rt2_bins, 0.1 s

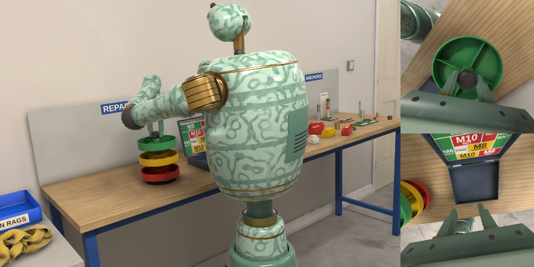R 381 -273 242, 0 0 -100, -26 -97 0, 48. L 484 -13 207, 0 1 -100, 98 18 0, 40. Base. Camera -601 1148 532, 58 -79 -21, -81 -58 -8

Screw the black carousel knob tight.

0 128 128 128 128 128 128 144 128 128 128 128 128 91 185 128 128 128
